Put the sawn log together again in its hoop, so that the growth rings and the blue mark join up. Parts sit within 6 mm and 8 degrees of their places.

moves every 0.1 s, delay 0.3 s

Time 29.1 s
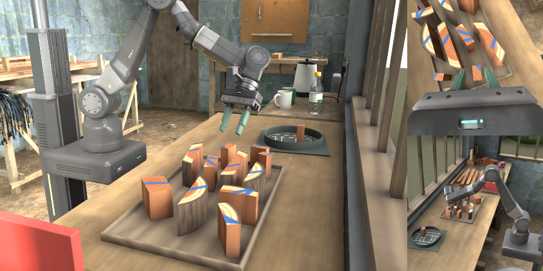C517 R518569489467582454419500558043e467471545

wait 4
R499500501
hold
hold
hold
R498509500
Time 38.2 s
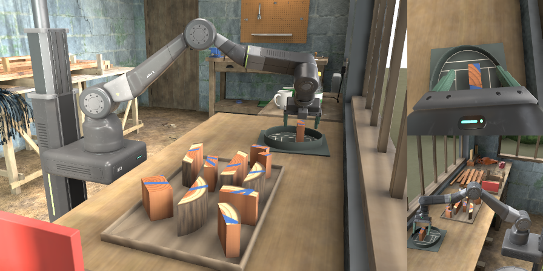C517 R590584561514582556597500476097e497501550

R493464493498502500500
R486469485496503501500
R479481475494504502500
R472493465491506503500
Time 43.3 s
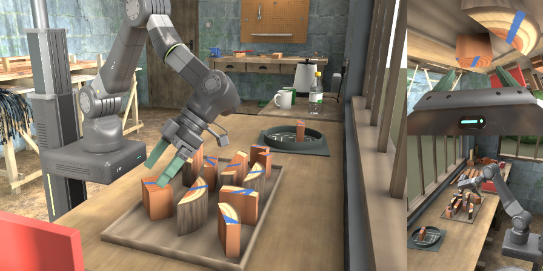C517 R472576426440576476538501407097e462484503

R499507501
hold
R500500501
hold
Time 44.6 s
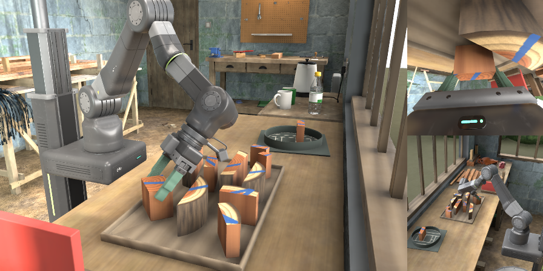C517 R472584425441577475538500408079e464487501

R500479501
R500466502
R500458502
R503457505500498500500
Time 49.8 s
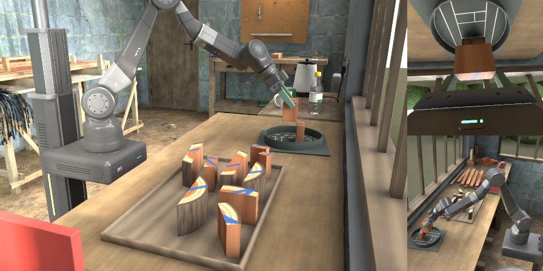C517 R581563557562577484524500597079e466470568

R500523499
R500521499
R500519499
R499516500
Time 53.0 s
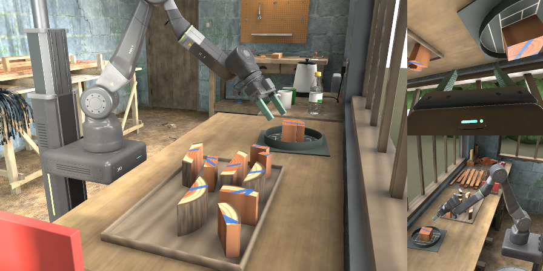C517 R560567527551577461561500579088e461466560

R465499456500519500500
R465500457500518500500
R465500457499518501500
R466499457499519501500
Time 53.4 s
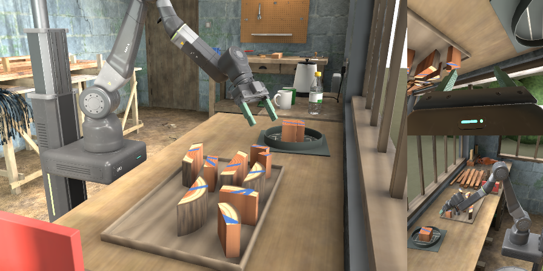C517 R546567508538577448581499559088e457464554

R466499458500519500500
R465499458500519500500
R465500458500519500500
R466502459500518500500
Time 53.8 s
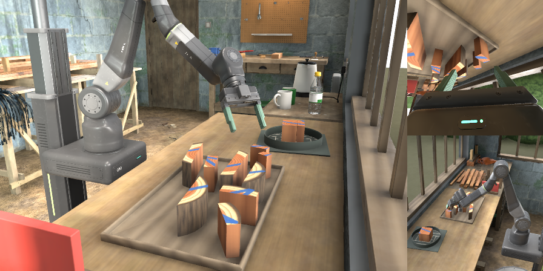C517 R530567488520577439595500531088e454463547

R467503461499517500500
R468502464499517500500
R473502469500514500500
R479502476500511500500
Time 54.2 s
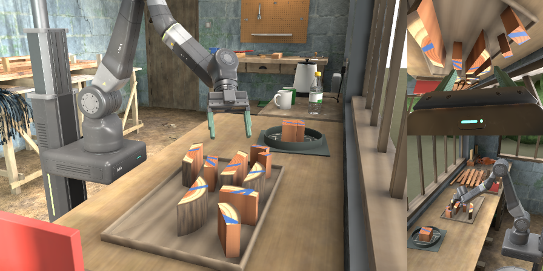C517 R517568472506577436600500508088e453463542

R486501484499507501500
R492500492499504500500
R496499497500502500500
hold
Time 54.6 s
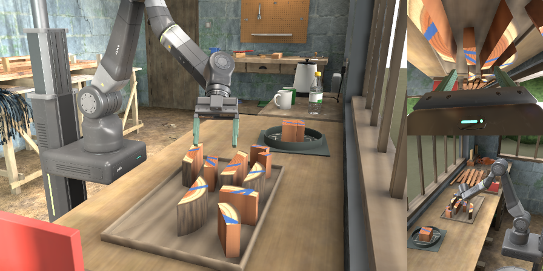C517 R507569459493577436599500488088e454465535

R499499500
hold
hold
hold
R500500502
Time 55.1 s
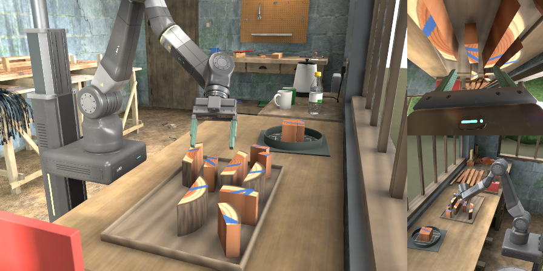C517 R506569458491577437599500487088e454465534

hold
hold
R499499501
hold
hold
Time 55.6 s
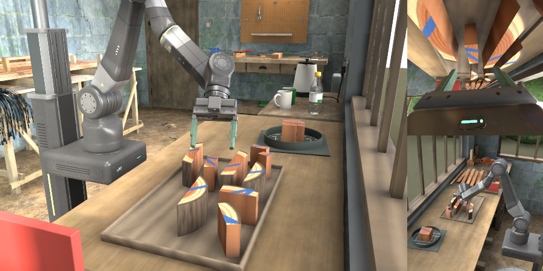C517 R506570458491577437599500487088e454465534

R498503501500500500460
R498507501500500500460
R497510501500500500460
R497510501
R498510501
R499511501500500499478
R499510501
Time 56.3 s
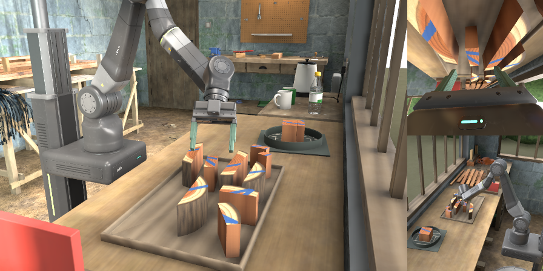C517 R505572458491577437599500487088e455466533

R499509501
R499506500
R499503500
R499501500
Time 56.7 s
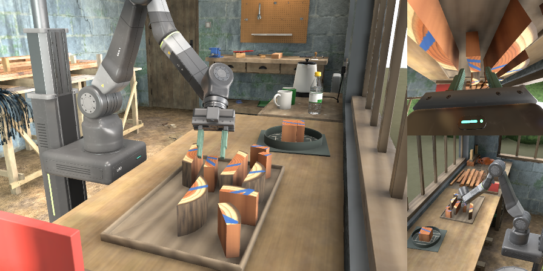C517 R505577458492577437599500487045e458468532

hold
hold
hold
R499499501500500500460
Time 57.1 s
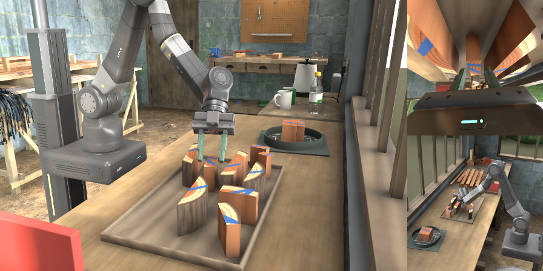C517 R505579458492577437599500487045e459468531

R499499501500500500460
R500499501500500500460
hold
R499500501499500500463
hold
R499495500
R499485500
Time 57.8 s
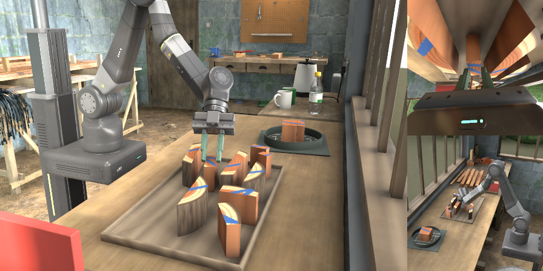C517 R505579458492577437599500487027e459469531

R499472501
R499462501
R501458502500499500500
R505459505500496500500
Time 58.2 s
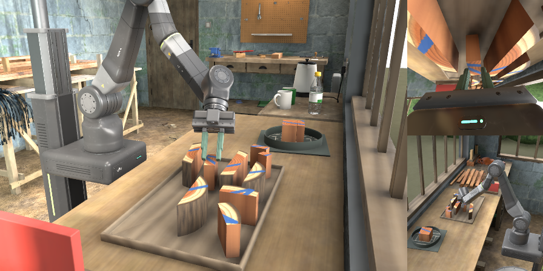C517 R505577458492577436599500487027e457468532

R512466511500490500500
R519475517501483500500
R527483524502477500500
R532488529502473500500
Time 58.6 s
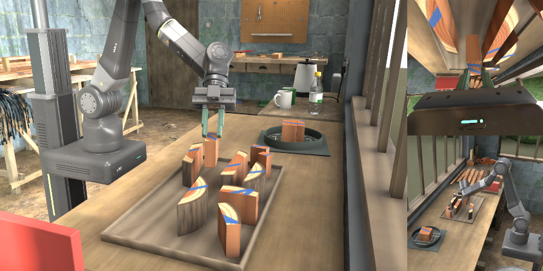C517 R506560459493577436599500489027e449462538

R534493531503471501500
R534496532504470501500
R533499533505470502500
R533500534505470502500
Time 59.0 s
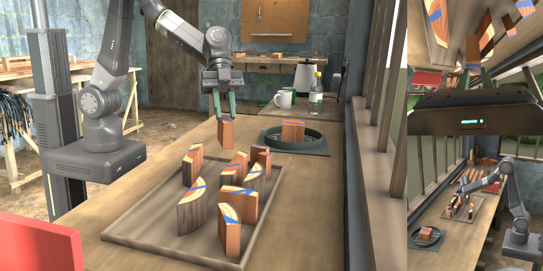C517 R517552469513578439598500521027e443458543

R533500534504470503500
R532500534503470503500
R532500534503470503500
R531499533502470503500
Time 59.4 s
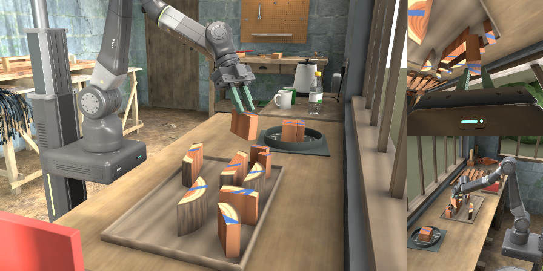C517 R532552483534582455580500561027e442458546

R531499534501469503500
R531499534501469502500
R530500534501469500500
R530499534500470499500
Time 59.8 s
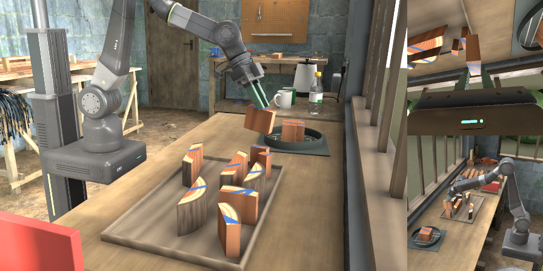C517 R546552497546586476546500589027e446459547

R530498534500470498500
R530498534500470497500
R529499533501469496500
R528499533501469495500
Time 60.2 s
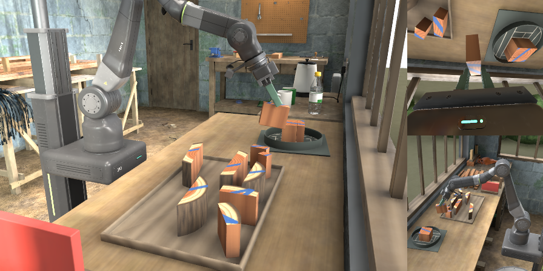C517 R559552511551586499503500600027e453462547

R528498533502470495500
R528498534503470495500
R528501534503470496500
R527506533504470496500
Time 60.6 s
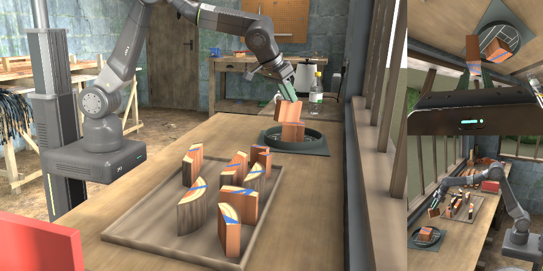C517 R574552528550583525454500589027e465470545

R526508532504471497500
R524508530503472498500
R521508527502475499500
R516507522501480499500
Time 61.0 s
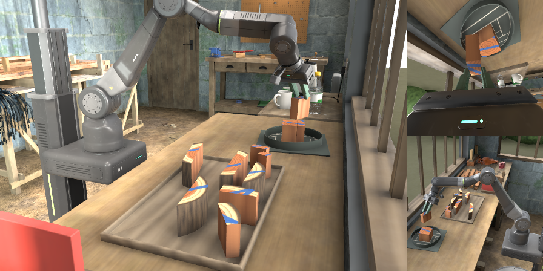C517 R585553541540579547424500565027e477479544

R511505515501486499500
R506503509501491499500
R503503505500495500500
hold
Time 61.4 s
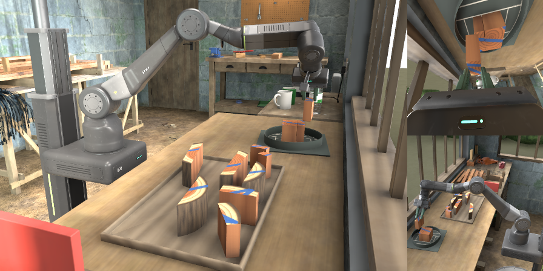C517 R594557552521577560406500533027e493496544

R499499500
hold
hold
hold
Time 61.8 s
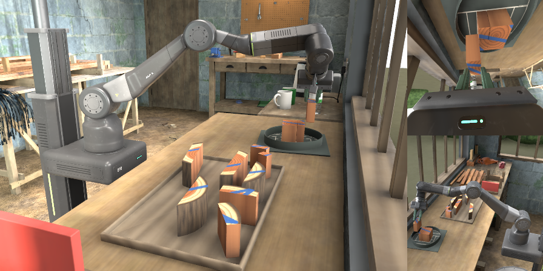C517 R596558555515577562403500524027e497502545

hold
R499498499
hold
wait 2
R498504499
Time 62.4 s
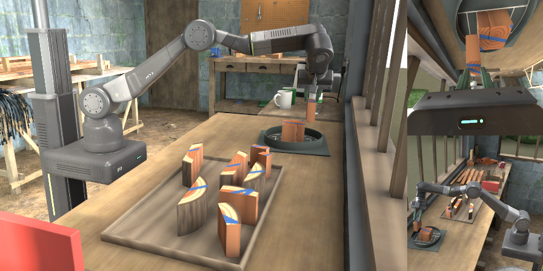C517 R596558555516577562403500524027e497502545

R498509499
R499515499
R499519500
R498523500
R497523500
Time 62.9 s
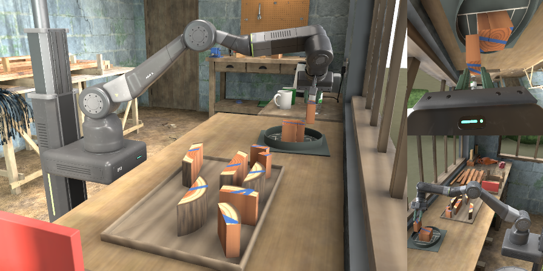C517 R596560555516577562403500524027e497503545

R497521500
R497518500
R498514500
R498509500
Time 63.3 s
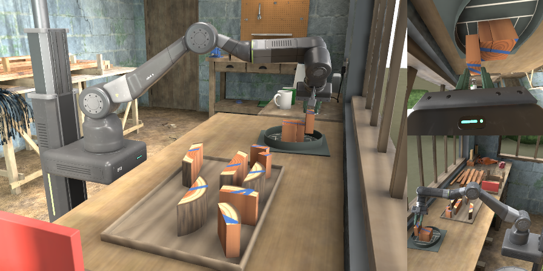C517 R596571555516577562403500524027e499505544

R498505500
R499503500
R499501500
R499500500
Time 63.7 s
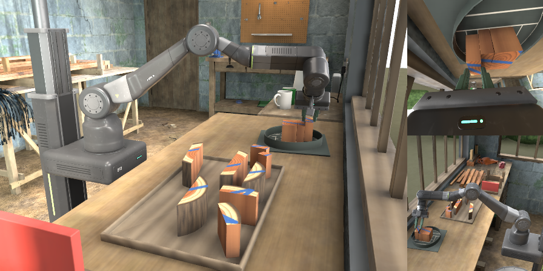C517 R596576555516577562403500524027e499506544

hold
hold
R499499500501500500510
R499499500501500500508
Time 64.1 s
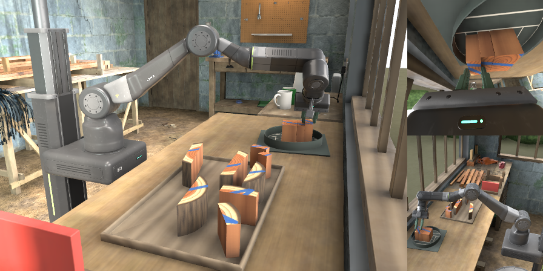C517 R595578555516577562403500524027e499506544

R499499499500500500500
hold
R498493500
R498483500
R497476498
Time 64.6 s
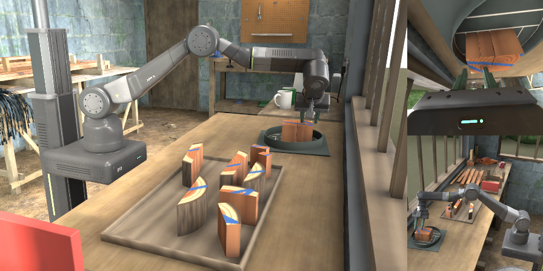C517 R596578555516577562403500524037e499507544

R495476493500501500500
R490482485500503500500
R483491475499505500500
R477497466499507500500
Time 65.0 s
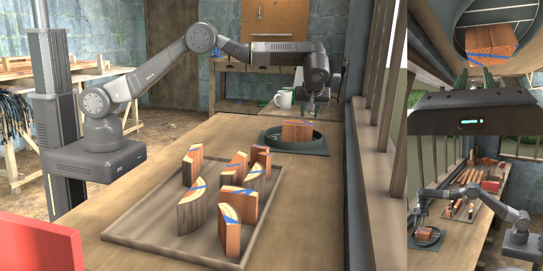C517 R595571554516577562403500525035e498504544

R473499460499509500500
R472499457499509501500
R471499457498509501500
R471500457498509501500
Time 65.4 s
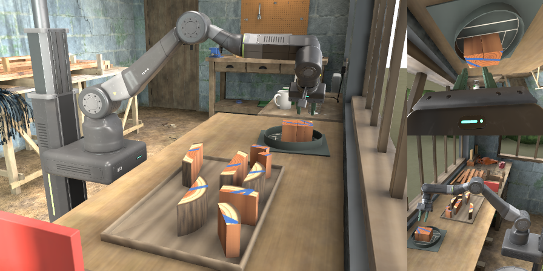C517 R586568540522577559406500535035e490493538

R471499456498509501500
R471500456499509501500
R471500457499509501500
R471499457499509501500
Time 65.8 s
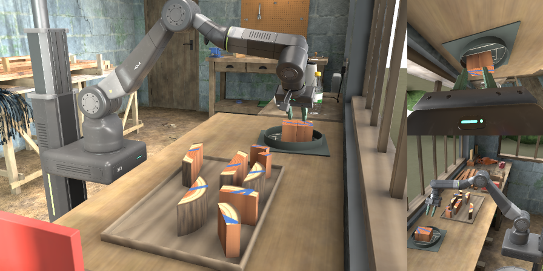C517 R576567524528579555411500546035e483487533

R471499457498509501500
R471501457498509501500
R471502457499509501500
R471502458499509501500
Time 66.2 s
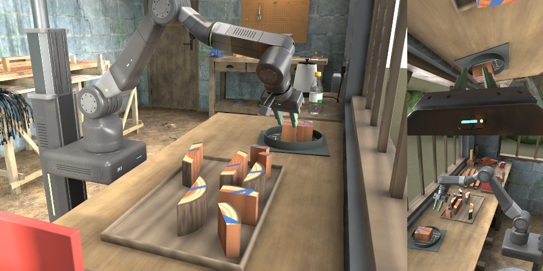C517 R564568505534580550418499557035e475482526

R473502460499509501500
R476502465499508501500
R480502471499506501500
R486501479499504500500
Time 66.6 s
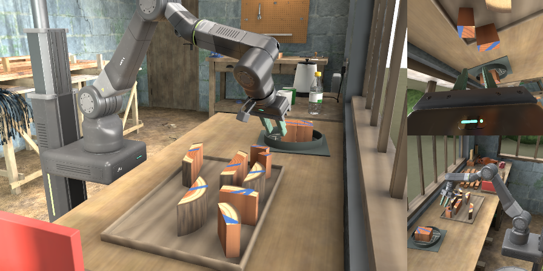C517 R552569486540581543427500568035e467479519

R491501487499503500500
R495500494
hold
R499499501
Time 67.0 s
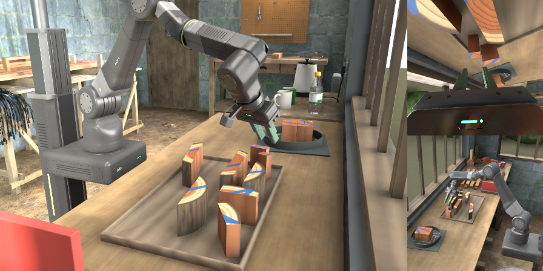C517 R545570475543581539432500574035e463479514

hold
hold
hold
hold
R500499502
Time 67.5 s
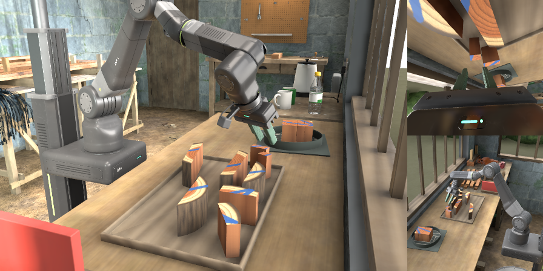C517 R544570474543582539433500574035e462479513

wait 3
R498504501500500500513
R498509501
R498512501
R497514501
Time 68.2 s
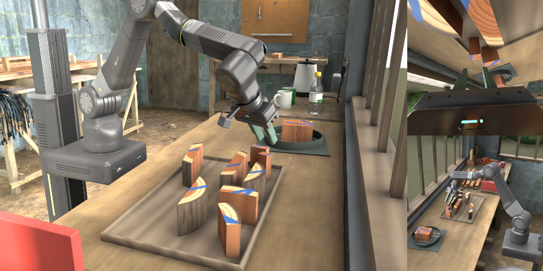C517 R544570474543582539433500574035e462479513

R497515501
R499515501
R500513501
R500511501
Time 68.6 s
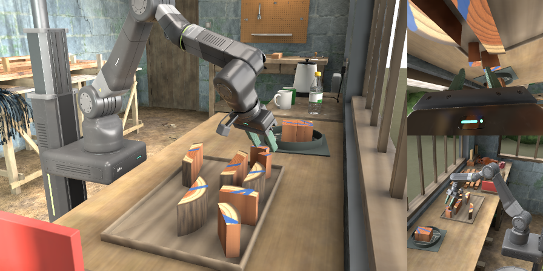C517 R543576474543582539433500574048e463480512

R499507501
R499505501
hold
hold
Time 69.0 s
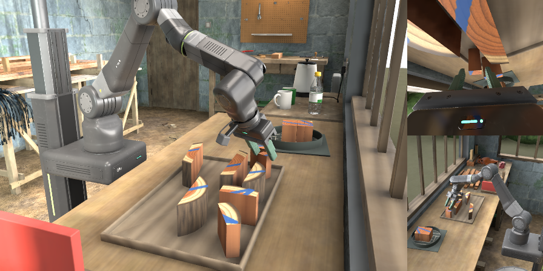C517 R543581474543582539433500574048e465482511

hold
R500499501500500500460
R500499501500500500460
R499499501500500500460
R499499501
hold
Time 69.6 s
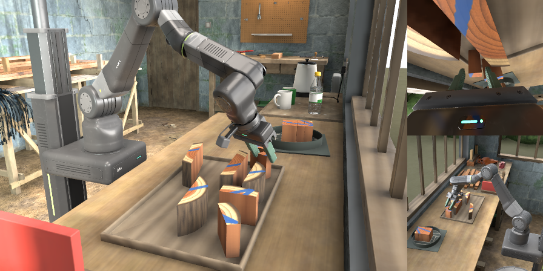C517 R543582474543582539433500574048e466483510

R500499501500500500471
hold
hold
R499494501
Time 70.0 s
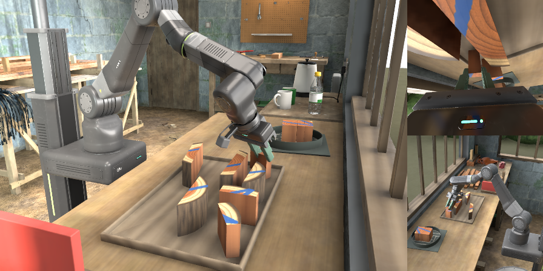C517 R543582474543582539433500574028e466483510

R499485501
R499473501
R499462501
R501457503499501500500
R502459509499502500500
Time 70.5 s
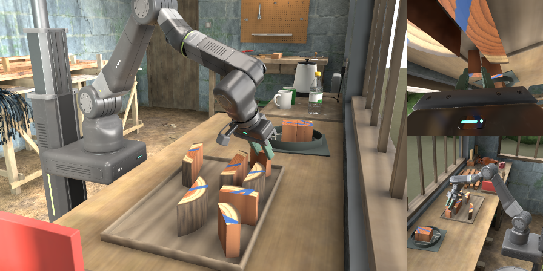C517 R543580474543582539433500574028e465482511

R505466519500505500500
R508475529499509501500
R511484539498512503500
R514488546497513505500
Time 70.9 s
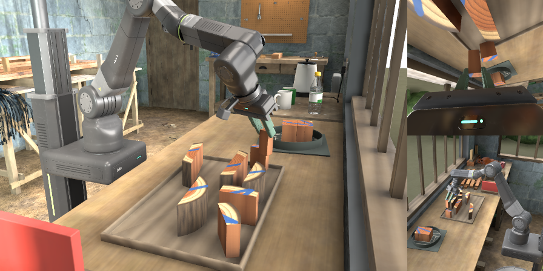C517 R544561476543582537435500576028e459474518

R514493549496514506500
R514497550496515507500
R514499550497516506500
R514500550498515505500
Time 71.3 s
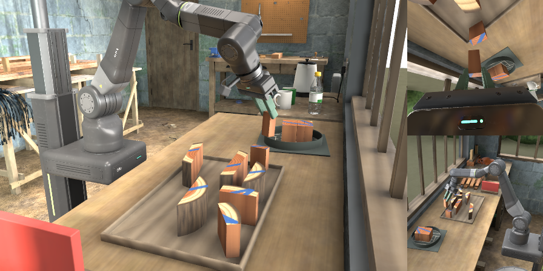C517 R548555490545585528447499585028e456468529

R513500550499515503500
R514500550500515501500
R515499551501515498500
R516498551501516496500
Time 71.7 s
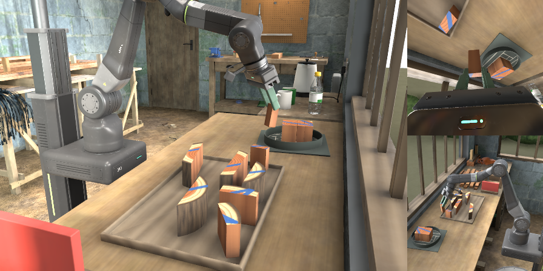C517 R554555512542590514468500595028e455464543

R515501550501516494500
R516505549500515492500
R516508548500515492500
R515508547500514493500
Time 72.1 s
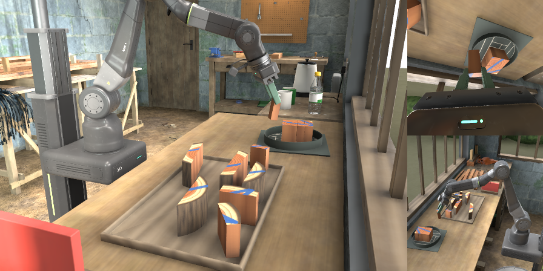C517 R562555536546589503493500600028e454462557

R512507541500513494500
R509506533500511496500
R506505523500508498500
R503504514500505499500
